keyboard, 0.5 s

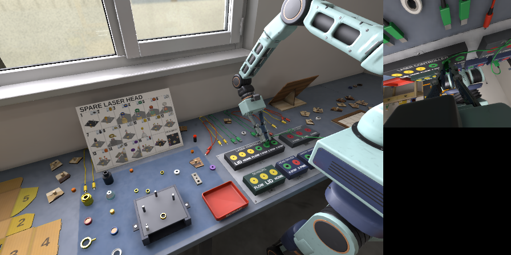R 303 525 665, 29 69 -66, 92 0 40, 13. Base. Camera 587, -2 57 82, 100 4 0

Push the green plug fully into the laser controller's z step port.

> a1 r13 w1 x6
